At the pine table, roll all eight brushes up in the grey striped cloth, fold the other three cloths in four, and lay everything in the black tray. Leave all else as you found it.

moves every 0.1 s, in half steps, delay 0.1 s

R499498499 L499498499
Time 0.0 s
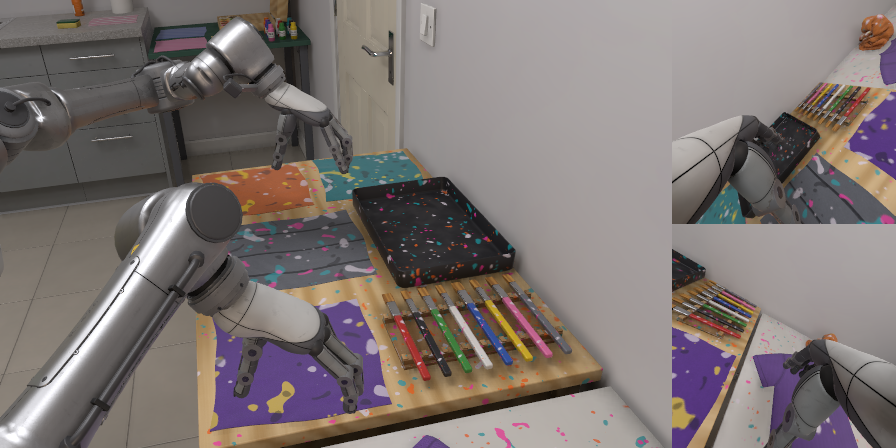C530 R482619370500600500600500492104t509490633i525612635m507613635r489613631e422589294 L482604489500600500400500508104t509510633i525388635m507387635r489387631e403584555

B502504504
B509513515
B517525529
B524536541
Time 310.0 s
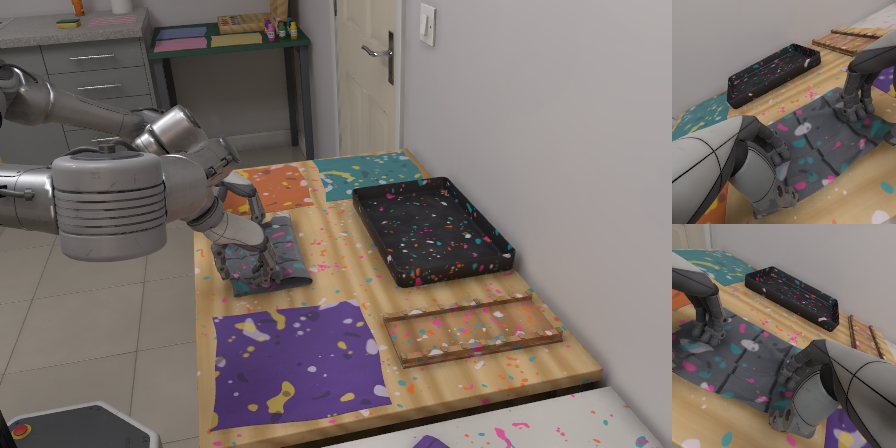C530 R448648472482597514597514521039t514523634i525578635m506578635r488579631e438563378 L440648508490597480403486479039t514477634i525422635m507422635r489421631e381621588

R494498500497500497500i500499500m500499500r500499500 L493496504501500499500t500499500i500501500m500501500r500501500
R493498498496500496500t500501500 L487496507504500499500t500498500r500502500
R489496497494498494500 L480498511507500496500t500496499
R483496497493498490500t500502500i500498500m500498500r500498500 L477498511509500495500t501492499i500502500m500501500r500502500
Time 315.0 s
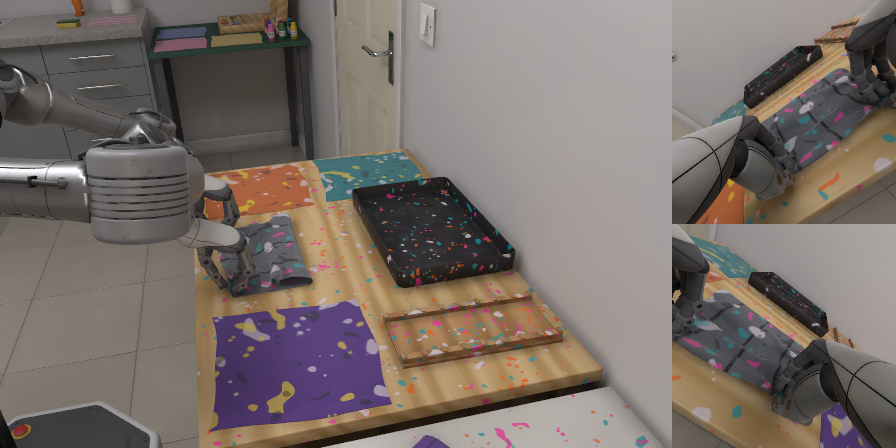C530 R442651469502600502598498521007t517540634i525563635m507563635r489562632e442565388 L430651513503600499402502478000t518452631i524443634m506440633r489442631e377623590

Rt500503499i500499500m500499500r500499500 Lt500490496r500501500
Rt501514495i499493497m500496498r500496500 Lt500492497i499507497m500501500
Rt500499500i500499500m500499500r500500499 Lt500494498i499507498r500501500
Rt499498502i500498501m500496501r500497500 Lt501486494i498511496m500502499
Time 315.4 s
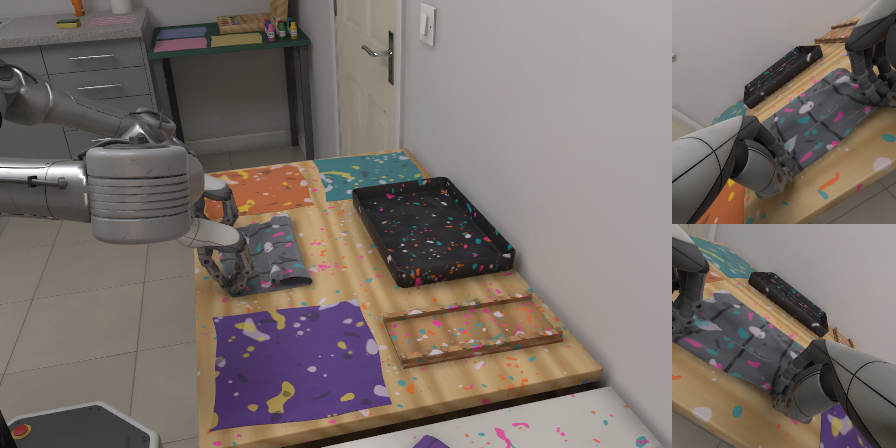C530 R442651469502600502598498521000t518546633i525560634m507561635r489559632e442565388 L430651513503600499402502478000t519451631i525442634m506442633r489443631e377623591

R496498498t499493502r500495500 Lt501481491i497514494m500504498r500501500
Ri500495500m500495500r500496500 Lt502481491r500501500
Ri500495500m500494500r500494500 Lt501481491i498515494
Ri500495500m500494500 Lt501482491m499503499r500501500
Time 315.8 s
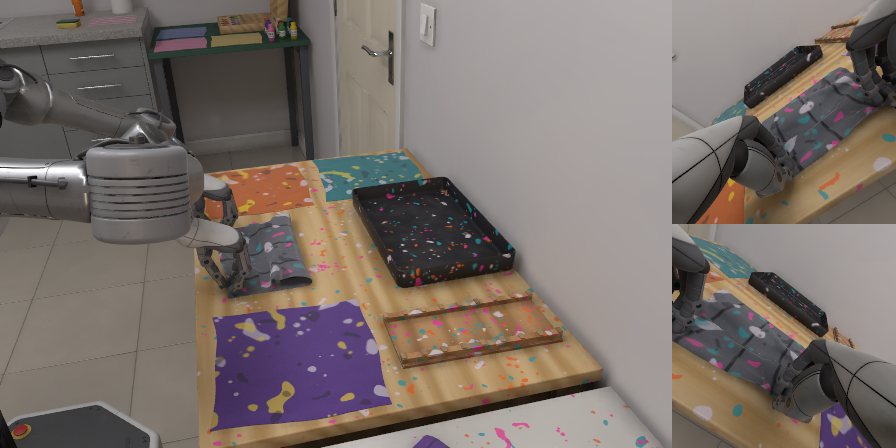C530 R442651469502600502598498521000t517541634i525558636m507557636r489555631e442565388 L430651513503600499402502478000t519450631i524441635m507443633r489444631e377623591

Ri500496499m500498499 Lt501482491m499504499
Rt501512497i499494498m500497498 Lt501482491r500501500
Rt503524491i497489495m499495496 Lt501482491i495515493r500501500
Rt504531487i497488494m499492496 Lt501482491m500503499r500501500
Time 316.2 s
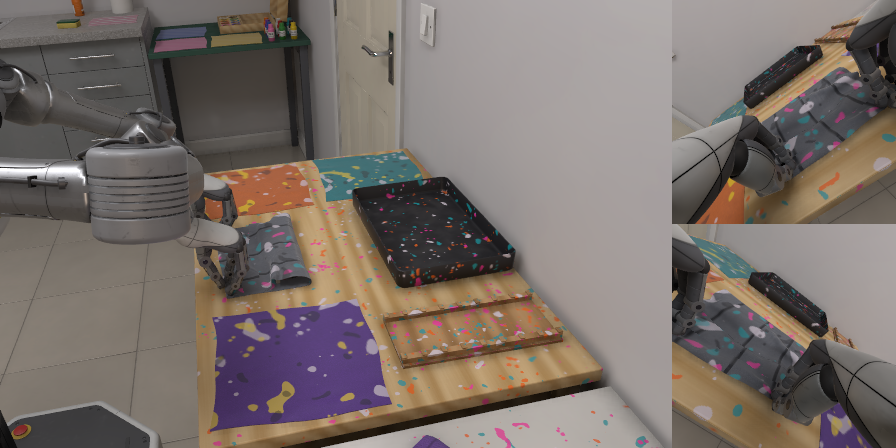C530 R442651469502600502598498521000t517540634i524550634m507552635r489551632e442565388 L430651513503600499402502478000t519448631i527442635m506445633r489445631e377623591

Rt503529487i496486493m499492496 Lt501482491i495516493
Rt503526488i497483492 Lt501482491
Rt503525488 Lt501482491
Rt502524488 Lt501481491
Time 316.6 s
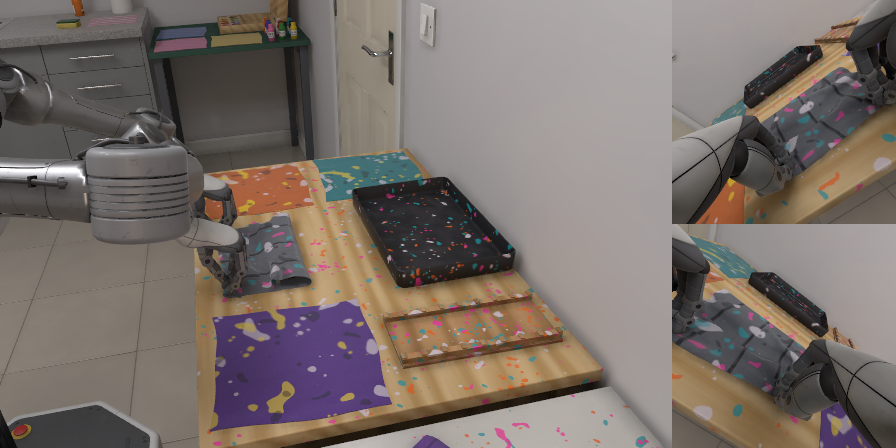C530 R442651469502600502598498521000t518548633i527554636m506547632r489551632e442565388 L430651513503600499402502478000t519448631i524441635m506445633r489446631e377623591

Rt502523488 Lt501481491
Rt502523488 Lt501481491r500501500
Rt502523488 Lt501481490i497518492
Rt502523489 Lt501481490m500503498
Rt502523489 Lt501481490
Rt502523488 Lt501481490
Rt502523488 Lt501481490m500503499
Rt502523488 Lt501481490
R499496499t502520490i494485493m500498499r500501500 L496496498t501484492i498517493m500502499r500499500
R496490498t500509496i496493497m500504501r500505500 L496490498t500494497i499510496m500499500r500496500
R494484500t499498501i496501499m500508502r500507500 L494484497t498508502i501501499m501493502r500492500
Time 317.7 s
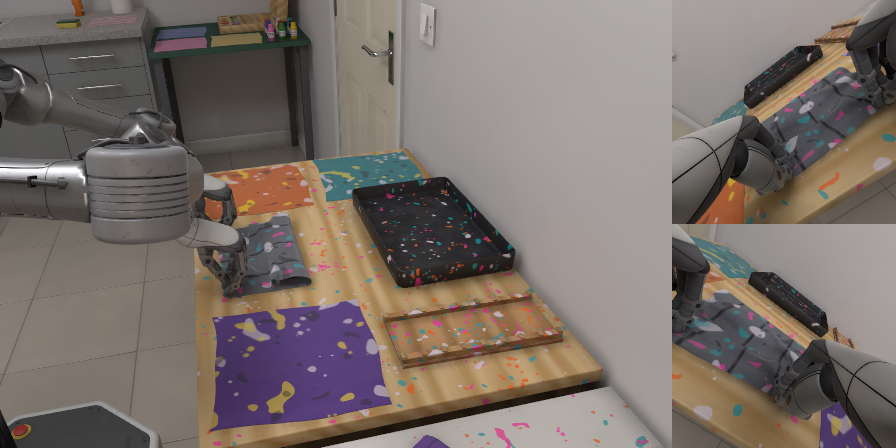C530 R442651469502600502598498521000t518549632i528553635m506547632r489551632e442565388 L430651513502600499402502478000t519448631i523440636m506446633r489446631e377623590

R494482500t498489502i497508500m501513502r500506499 L493482498t498513503i501497500m501492503r500492500
R496484498t499493502i498503499m501509502r500504500 L493484498i501497500r500494500
R496488498t498491502i500505500m500509502r500506500 L494488500t498510502i501494500m500494501r500494500
R494492500i499502500m500504501r500504500 L496494498t499504501i501497500m500497500r500497500
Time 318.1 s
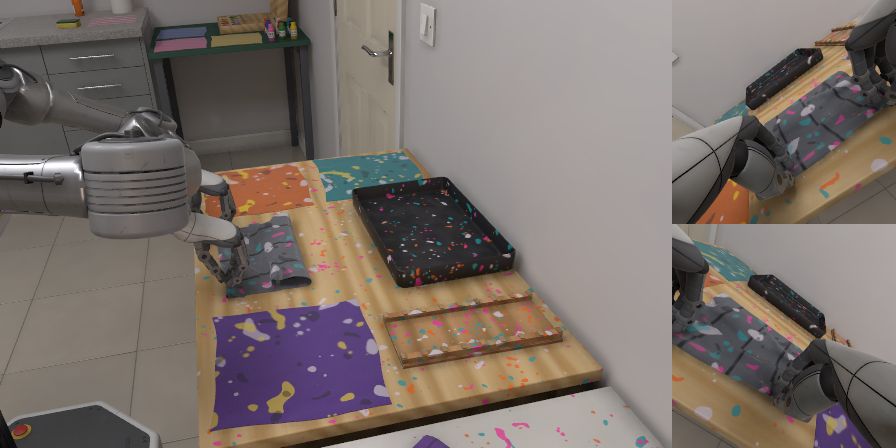C530 R441648469502600502598498522000t517543634i525559635m507558634r489558631e442563387 L429648513503600498402502478005t517459634i524438636m507438635r489438631e378622590

R494496500t499495500i500505500m500506501r500506500 L496496498t499506500i500495500m500495500r500495500
R496496498t500497500i500502500m500504501r500503500 L496496498t500502500i500499500m500498500r500498500
R496496498t499495500i500505500m500506500r500505500 L494496500t499505500i500496500m500496500r500495500
R496496498t500498500i500502500m500502500r500502500 Lt500501500i500499500m500499500r500499500
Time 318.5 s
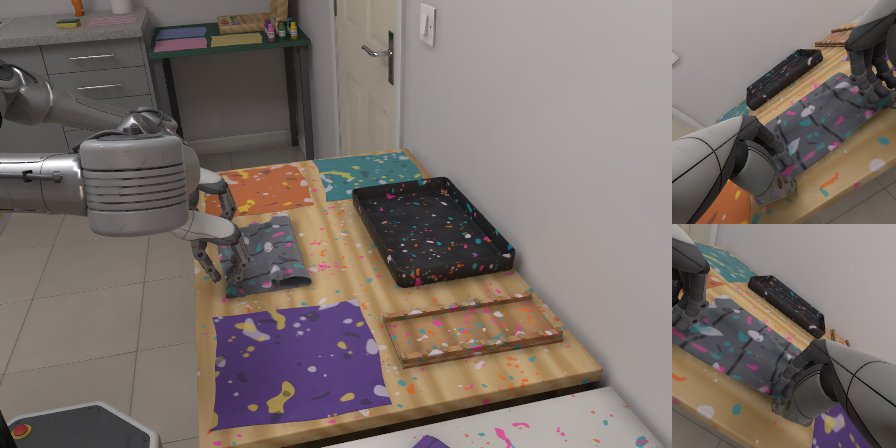C530 R441647469502600502598498522010t516538634i525563635m507564635r489564631e442562387 L428647513503600499402502478016t516466634i525433635m507433635r489433631e379622590

Rt499496500i500505500m500504500r500504500 Lt499504500i500495500m500496500r500496500
Rt499494500i500507500m500506500r500506500 L499498499t499506500i500493500m500493500r500494500
Rt499491500i500510500m500509500r500509500 Lt499507500i500493500m500493500r500493500
Ri500507500
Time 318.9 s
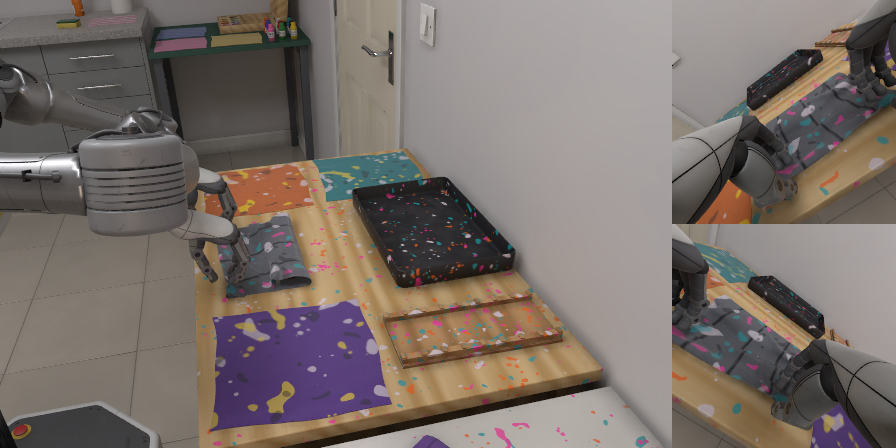C530 R440647469502600502598498522019t516533634i525569635m507568635r489569631e442562387 L428647513503600499402502478024t515469635i525429635m507429635r489429631e379622590

L497498500
hold
hold
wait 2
R500502500i500499500 L500502500t500499500i500501500m500501500r500501500
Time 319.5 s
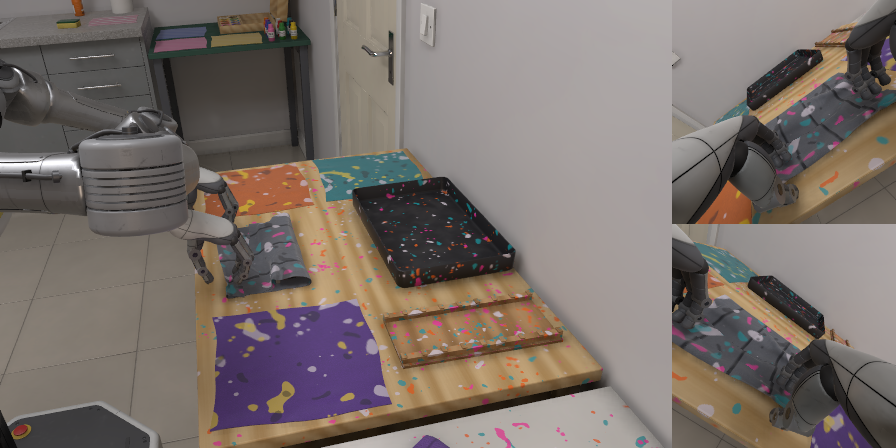C530 R440647469502600502598498521033t515526634i525576635m507575635r488576631e442562387 L428647513503600499402502478033t514474634i525424635m507424635r489424631e379622590

R500506500t500501500m500499500r500499500 L501506499i500502500
R500512500 L503512500
R501514501t500502500i500499500m500498500 L506514500t500498500m500502500r500502500
R501512501t500504499m500499500r500498500 L506512500i500501500
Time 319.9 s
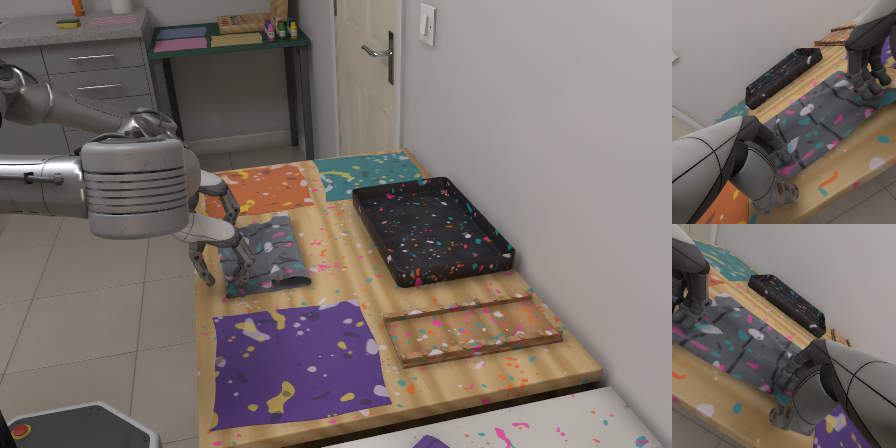C530 R441649469502600502598498521032t515527634i525575635m507575635r488575631e442563387 L428649513502600499402502478031t515473634i525426635m507425635r489425631e378623590

R500508500t501508498i499496499m500498499r500499500 L503508500500500500500m500501500
R499504499t500500499i500499500m500499500 L500504500
Rt500498500
Rt499496501
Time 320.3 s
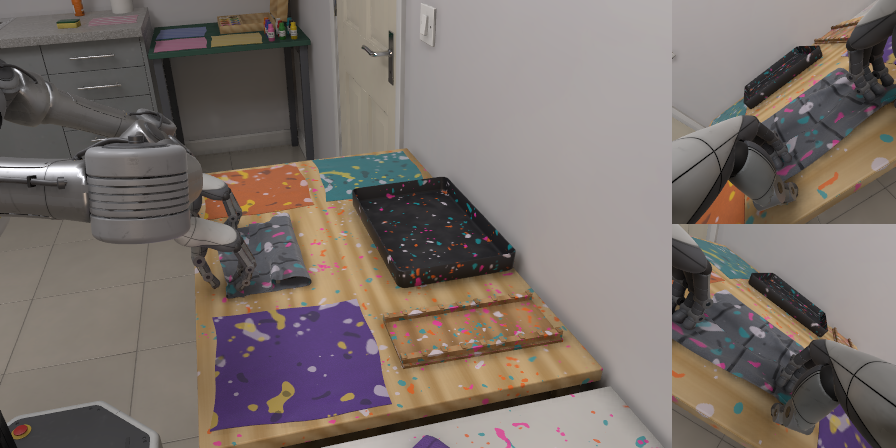C530 R441650469502600502598498521025t515531633i525572635m507573635r489574631e442565388 L429650513502600499402502478028t515472634i525427635m507427635r489426631e378623590

hold
R497500500
R497502500 L497500500
R497504500 L497502500
R499504501 L499504499
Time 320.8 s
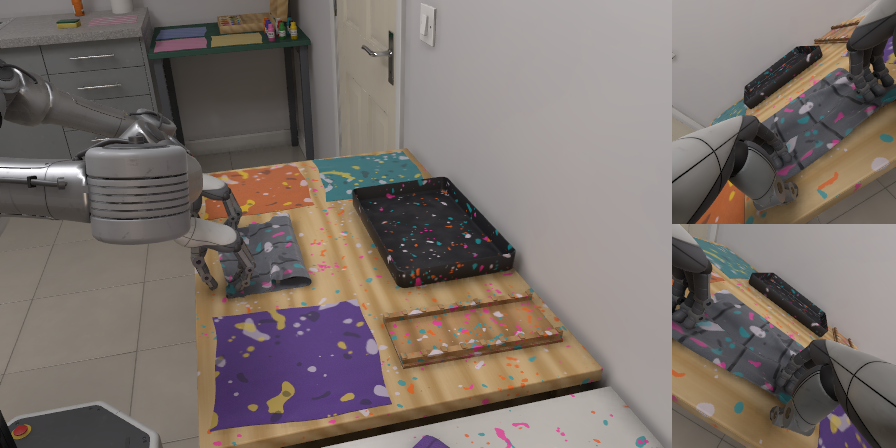C530 R441651469502600502598498522029t515528634i525573635m507573635r489574631e442565388 L429650513502600499402502478028t515472634i525427635m507427635r489426631e378623590

R500504500
R499504499 L499502499
R499506499m500501500 L497504500
hold
